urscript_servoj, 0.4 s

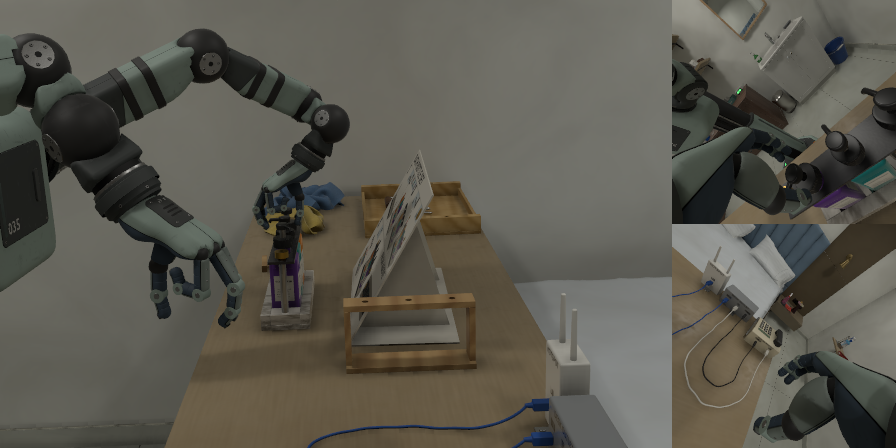R joints 163 61 35 115 68 -1 -35, 472 -362 307, -1 0 -100, 98 -19 -1, 55, tips 12 6 104, 20 73 105, 5 73 106, -8 34 56. L joints 122 22 -30 66 -68 -89 -135, 419 413 191, 0 0 -100, 96 27 0, 46, tips 12 -10 104, 20 -68 106, 5 -69 105, -8 -33 56. Torso joints 749. Base. Camera 709 -1155 603, -12 96 -26, 99 11 -5
servoj([2.8369, 1.0732, 0.6095, 2.0061, 1.1844, -0.0256, -0.6024]) # right
rq_move(82) # right
set_thumb([0.012, 0.006, 0.104]) # right
set_index([0.020, 0.073, 0.105]) # right
set_middle([0.005, 0.073, 0.106]) # right
set_ring([-0.008, 0.034, 0.056]) # right
servoj([2.1293, 0.3793, -0.5209, 1.1550, -1.1888, -1.5449, -2.3562]) # left
rq_move(109) # left
set_thumb([0.012, -0.010, 0.104]) # left
set_index([0.020, -0.068, 0.106]) # left
set_middle([0.005, -0.069, 0.105]) # left
set_ring([-0.008, -0.033, 0.056]) # left
set_torso([0.749])
set_base([0.000, 0.000, 0.0000])

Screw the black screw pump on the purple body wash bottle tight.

rq_move(81) # right
set_thumb([0.012, 0.006, 0.105]) # right
set_middle([0.005, 0.072, 0.106]) # right
servoj([2.2835, 0.5867, -0.3491, 1.2308, -0.8814, -1.5528, -2.1111]) # left
set_index([0.020, -0.069, 0.106]) # left
set_base([0.000, 0.000, -0.0001])
